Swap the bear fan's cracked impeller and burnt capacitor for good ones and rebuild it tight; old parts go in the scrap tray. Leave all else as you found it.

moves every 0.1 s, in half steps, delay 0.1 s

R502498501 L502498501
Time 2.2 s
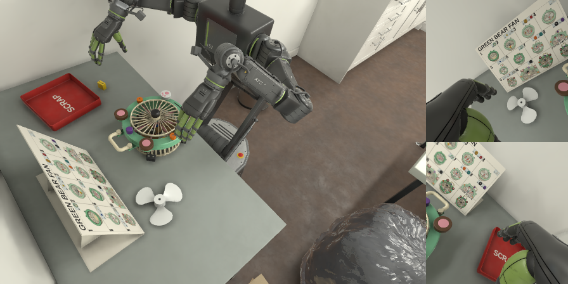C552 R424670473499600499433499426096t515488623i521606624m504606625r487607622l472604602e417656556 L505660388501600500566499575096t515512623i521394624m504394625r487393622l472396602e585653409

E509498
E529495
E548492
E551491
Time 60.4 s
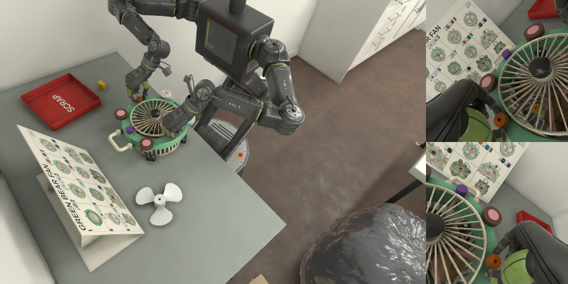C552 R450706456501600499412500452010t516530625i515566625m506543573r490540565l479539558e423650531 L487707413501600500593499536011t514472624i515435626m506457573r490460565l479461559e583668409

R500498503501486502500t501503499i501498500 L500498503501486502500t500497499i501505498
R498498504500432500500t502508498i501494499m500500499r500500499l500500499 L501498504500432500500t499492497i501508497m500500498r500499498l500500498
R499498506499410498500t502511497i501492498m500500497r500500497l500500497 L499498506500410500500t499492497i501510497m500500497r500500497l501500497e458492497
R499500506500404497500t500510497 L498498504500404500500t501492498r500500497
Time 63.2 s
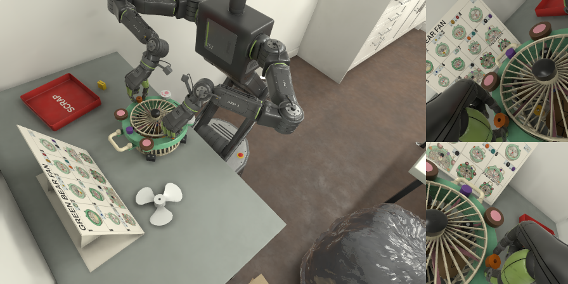C552 R450706456500600499416500446010t516529625i515566626m507544573r490540565l479539559e423649533 L487707413501600500590500543011t514472624i516435626m506456573r491460565l479461558e583666409

R501498502501516502500t501505498i501497499e506496485 L498496501501516502500t500497499i500504499
R500500503500448500500t503509497i501493498m500500498r500500498l500500498 L500498503500448500500t499492498i501508497m500500497r499500498l500500498
R498498507499414498500t503510497i501491497m500500497r500500497 L499498506500414500500t499491497i501508497r500500497
R499498506499406498500m500500497l501500497e471508580 L499496506500406500500t500490497i501510497m500500497r500500497l501500497
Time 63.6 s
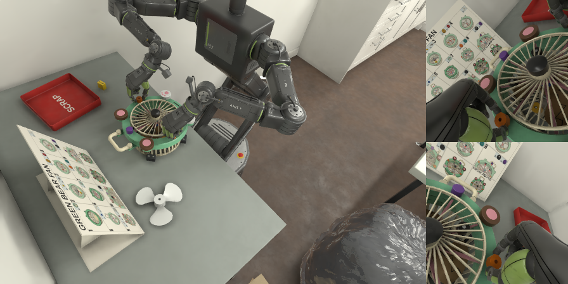C552 R450706456500600500418500443009t517531625i515565625m507544573r490540565l479539559e424649530 L488707413501600500589499545009t514471624i515437625m506456573r490460565l479461558e584666409

R501498504499404498500t499509498m500500497r500500497 L500496503500404500500t502491498m500500497r500500497
R501498504499410498500t498508498i501494498 L500496503500410500500t502493499i501508498l500500498e420492504
R500498503499442498500t499503499i500497499m500499500r500501500l500500501 L500496503500442500500t501497499i501503499m500501500r499500500l500500501
R500498503499482498500t500499500i500501500m500500502r500500502 L500496503499484498500t500501500i500499500m500500502r500500502
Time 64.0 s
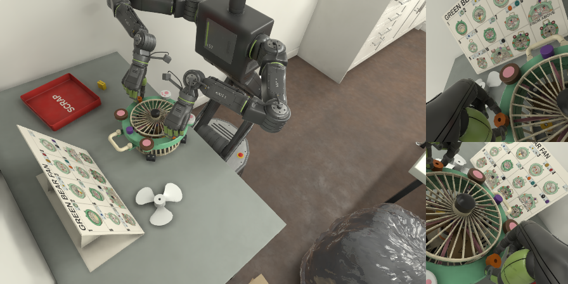C552 R449706456500600500470500405008t517531625i515565625m507544570r490540562l479539556e419652546 L487707413499600500542500591009t512471624i515436625m506456570r490460561l479461555e571666409

R501498502500532500500t500497500i500503500 L501498502499532498500t501503500i500497500
R503498500501572502500t500496500i500503500e513486447 L501498502500572500500t501503500l500500501
R503496498500590503500t500497500 L503498500500590500500
R503496498500594503500t497506500i500496500m499500503r500500502l500500502 L504498499500594500500t502495500i500505500m500500503r500500503l500500502
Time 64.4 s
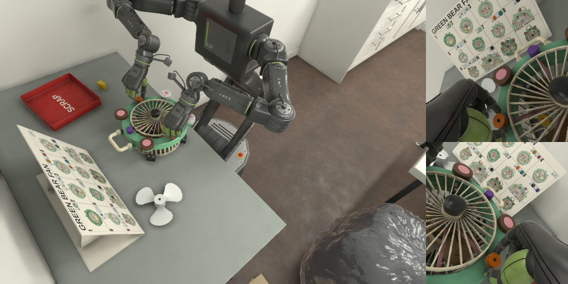C552 R449706456500600500443500418013t518528625i515568625m507544572r490540564l479539558e420651543 L487707413500600500568500573014t513474624i515434625m507456572r490460564l479461557e575666409

R502498499501594502500t497506500e534492413 L503498500500594500500t502495500l500500502
R503498500501588502500t498503500r500500502 L500496500500586503500i500506500
R501496502500530503500t501504499 L500498500500528503500t500497499i501504498r500499500e507514502
R500498503500456500500t502508497i501494498m500500498r500500499l501500498 L500498503501456502500t499492498i501508497m500500497r500500497l500500498
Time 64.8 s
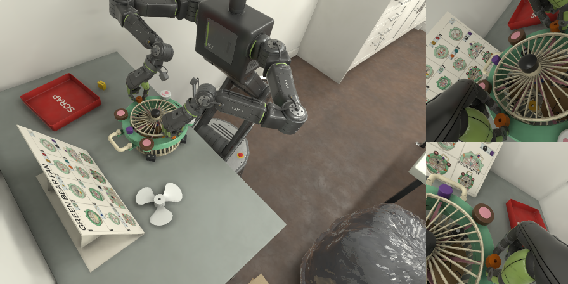C552 R450706455500600499406500467010t514530625i515566626m506544574r490540566l478539560e426649526 L487707413500600499598500521010t515472625i515437626m507456574r490460566l479461559e585666409

R498498507500416497500t502508497i501493498m500500497r500500497e469500574 L499498506502416499500t499494498i501505498l501500497
R499498506499406498500t500509497i501493498m500500497l501500497 L498496504500404500500t500496499i500504499m500500497r500500497
R500498503499404498500i501493498m500500497r500500497 L500496503500402500500t502495499i501505499m500500497r500500497l501500498
R500498503499406498500m500500497r500500497l500500498e480512573 L500498503500406500500t503494499i501506498m500500497r500500497l500500498e421490502
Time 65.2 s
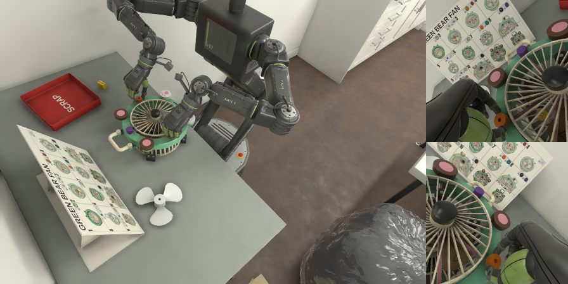C552 R450706456500600500441500419008t517531624i515565625m506544571r490540563l479539557e421650538 L487707413500600500568500573010t513471624i515436625m507456571r490460563l479461557e579668409

R500498503497436500500m500500497r500500497l500500498 L500498503499438498500t503493499i501508498m500500497r500500497l500500498
R500496503497474500500 L500496503499474498500m500500497r500500497l500500498
Rm500500497r500501497l501501498 Lt503493498m500500497l500499498
R500498500 Lm500500497r499499498l500499498
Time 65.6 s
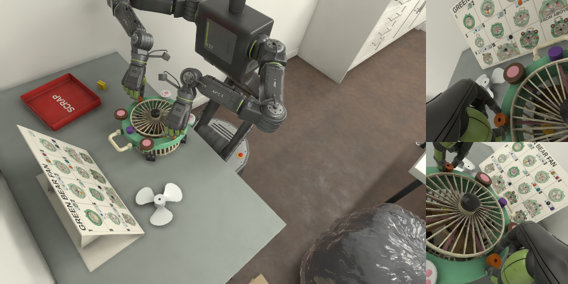C552 R449706456500600499475499403008t517531624i515566625m506544568r490540560l479540555e418652548 L487707413500600500537500593010t513471624i515437625m507456567r491460559l479461554e568667409

Rt498508498i501492498m500500497r500501497l500501498 Lt502495499i500505499m500500497
Lt502497500i500504499m500500499r500498500l500499500
Rt499505499i501495499r500500499 L500498503t501498500i500502499r500499500
R501500502t500501500i500499500m500500501r500500501l501500501 L500500503500502500500t500499500i500501500m500500501r500501500l500500501
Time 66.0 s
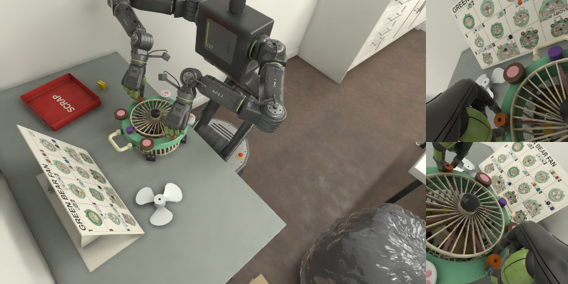C552 R449706456500600499475499403009t517531624i515565625m506544565r490541557l479541552e418652548 L487707413500600500537500593010t513471624i515436626m507456565r490459558l478459553e568667409

R501502502500502500500t500499500i500502500 L500502503500504500500t500501500i500499500l500501500
R500502503500504500500t500498500i500503500 L500502503500504500500t500503500i500497500r500501500
R500502503500518500500i500502500 L501500502500518500500
R501500502502550499500 L503498500500550500500
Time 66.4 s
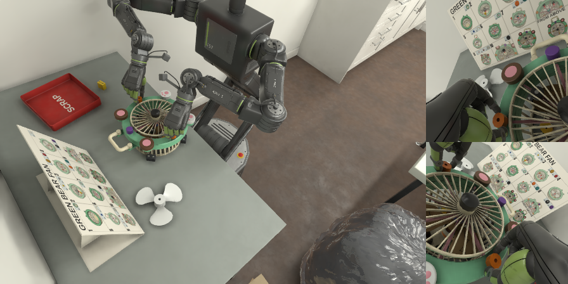C552 R449706456500600499472499404012t517529624i515568625m506544566r491541558l479541553e418652548 L487707413500600500541500591013t513473624i515434625m507456565r490460558l478460553e568667409

R504498499501578502500t500498500i500499500m500500501r500500501l500499501 L503498500500578500500t501501500i500498500m500501503r500500502l501501502
R506496498500588503500t499498500m500500505r500499503l500499502e525484421 L504498499498588501500t502500500i500499500m500501505r500499505l501502503e570498499
R504496499500592503500t498505500i500497500m500500508r499500507l500498506 L504498499500592503500t502494500i500505500m499500508r500500507l501501506
R500496500501592502500t498505500i500497500m500500507l500499505 L503496500501590502500t501495500m499500506l500500505
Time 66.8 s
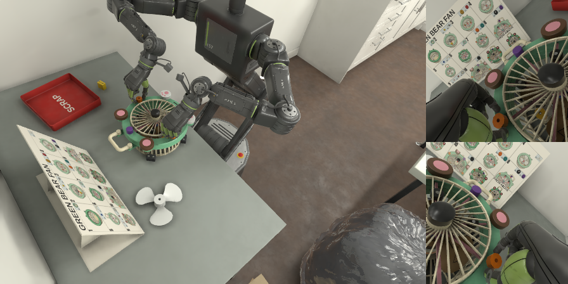C552 R450707456500600499425500434013t517527624i515567625m506544569r491540561l479540555e421651537 L487707413501600500583500555015t514474624i515432626m507457569r490460562l479462555e580667409

R501498502501578502500t499505500i500496500e534498429 L500496500501576502500t501498500i500506500r500500503
R501498502501544502500t501503499i500498500r500500501 L498496501500544503500t500498499i500503499
R500498503501516502500t502509497i501492498m500500498r500500499l500500499 Lt500491498i501508498m500500499r500500499l500499499
R500496503500504500500t503515495i502486496m500500497r500500497l501500497 L500496503500504500500t500484496i502513496m500500497r500500497l501500497
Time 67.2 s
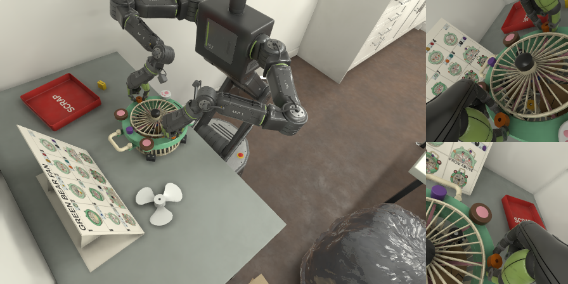C552 R450707455500600499403500474009t514530625i515566625m506544574r490540566l479539559e427650523 L487707413500600500599500513010t516472624i515437626m506457574r490460566l479461559e586668409

R500496503500488500500t503517495i502485495m500500497 L500496503500490500500t501482494i503516494l501500497
R500494503500450500500t503517495i502484495m500500497r500500497l501501497 L500494503500452500500m500500497r500500497l501499497e487512500
R501494504499418498500m500500497r500500497 L501492504500418500500t501482494i503516494m500500497r500500497l501500498
R499492506499406498500m500500497l501500498e466502584 L499492506500406500500i502516495m500500497r500500497l500500498
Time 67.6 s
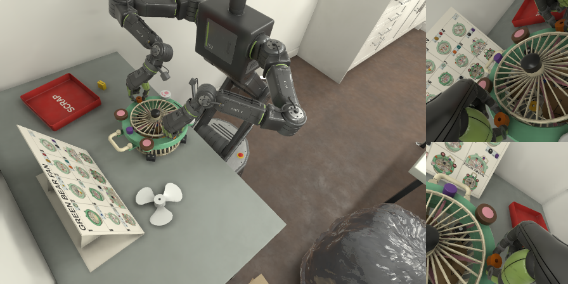C552 R450707455500600500412500452007t516532624i515564625m506544570r490540562l479540556e425650527 L488707413500600500593500536008t514470624i516438625m506456570r490460562l479460556e585669409

R499492506499406498500t501517495m500500497r500501497l500500498e470504586 L498492504500404500500m500500497r500500497l500500498
R501494504499406498500e478510577 L498492504500404500500e418488502
R501494502499418498500t499516495m500500497r500501497l500500498 L500492503499418498500t504482495m500500497r500499497l500499498e422490504
R501494502497454500500 L500492503497454500500e452492504
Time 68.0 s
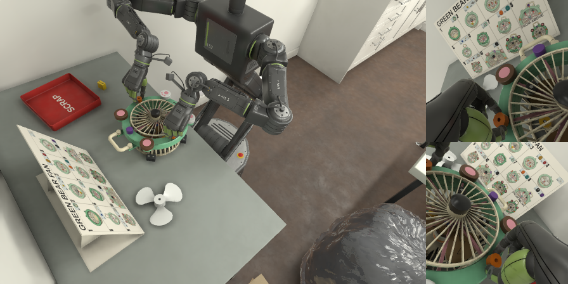C552 R449706456500600500464500407007t517532624i515565625m507544567r490541559l479540554e419651544 L488707413500600501548499588008t513470624i516437625m506456567r490460559l479460553e574668409

Rm500500497r500501498l500501498 L500492503m500500497l500499498
R501494502 Lt506482495m500499498r499499499
hold
Rt500510497i502490497m500501500 L500494503t503489497i502510497r500499500
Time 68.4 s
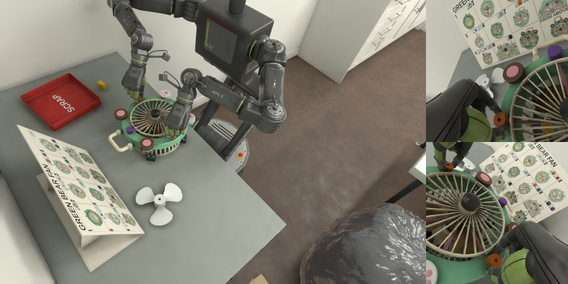C552 R449706456499600499475499403007t516532625i515564625m507544564r490542557l478541551e418652548 L488707413500600500537500593008t514470624i515437625m506456564r490459557l479459551e568667409

R501498502500502500500t500502500i500498500m500500501 L500498503500502500500t499498500i500502500m500501501r501500500
R501500502500504500500t500498500i500502500l500499501 L500500503500504500500t499502500i500498500
Rt500497500i500504500 Lt500504500i500496500r500501500l500500501
R501502502502516499500t500497500i500504500 L500500503502516499500t500504499i500496499
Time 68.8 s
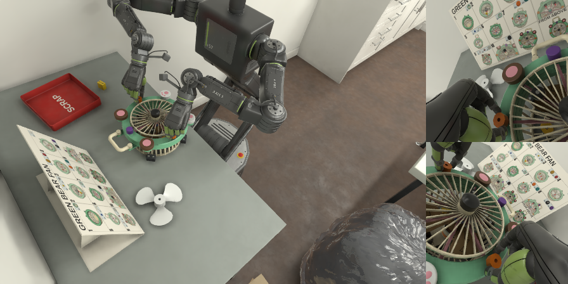C552 R449706456499600499473499404010t517530625i515566625m507544564r490542557l478540552e418652548 L487707413500600500539501592011t513472625i515435626m506456564r491459557l479459551e568668409

R501502502502550499500t500498500i500502500 L501500502502550499500i500497500
R503498500500578500500t500497500i500499500m500500504r500499504l501500502 L504500499500578500500t501501500m500500504r500501504l500500502
R504496499500590503500t499497500i500499500m500500506l501500503e523486425 L504498499498590501500m500500506l500500503
R504498499500590503500t499506500i500495500m500500509r500499509l501499507 L504498499498590501500t502495501i500506500m500500509r499500508l501502507
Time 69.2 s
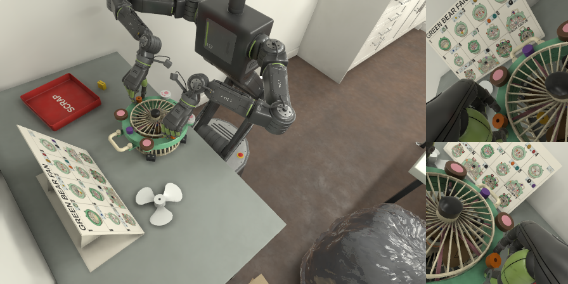C552 R449706456501600499437500423014t516527625i515568625m507544567r490541559l478540553e420652541 L487707413501600500573499568016t513475624i515431626m506457567r491460559l478459553e576668409

R501498502501590502500 L503498500501590502500
R500498503501578502500i500495500e534498429 L500498500501578502500t501495500i500506500
R500498503501544502500t500503499i500498499 L498496501500544503500t501499499
R500498503501516502500t501509497i501492498m500500499r500500499l500501499 L500498503t500492498i501507498m500500499
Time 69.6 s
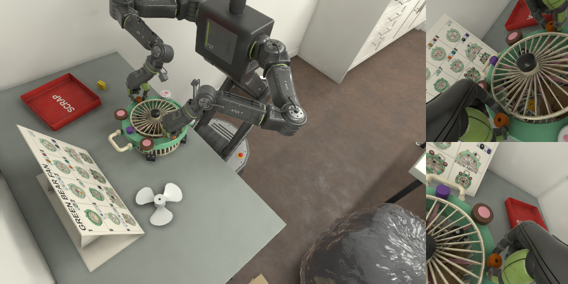C552 R450706455500600499404500471009t515530625i515566626m507544574r490541566l479539560e426650525 L487707413500600500599500516011t516472625i515436626m506457574r490460566l479461559e586669409

Rt503516495i502486496m500500497r500500497l501500497 L500498503500504500500t499485496i502513496m500500497r500500497l500500498
R501498504500488500500t503519494i502483495l501500497 L500496503500490500500t500480494i503517494
R501496504502454499500m500500497r500500497l501500497 L500494503500454500500m500500497r500500497l501500497
R500494503502422499500i502483494m500500497r500500497l500500497 L500494503500422500500i502517494m500500497r500500497l501499497
